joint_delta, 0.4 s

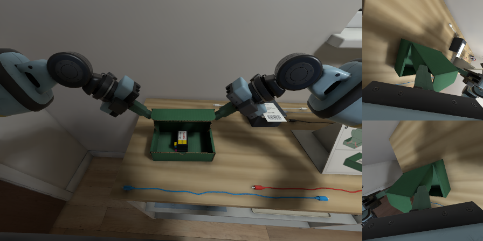R joints 116 48 -76 109 103 -64 66, 516 -102 159, 10 62 -77, -10 -77 -63, 0. L joints 127 53 -90 112 110 -55 63, 511 119 161, 12 -63 -76, 12 -75 64, 0. Torso joints 315. Base. Camera 221 3 455, 67 3 -74, 4 -100 0

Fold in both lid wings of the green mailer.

R456533483585450545539500 L465531478582438548544500 B500500500
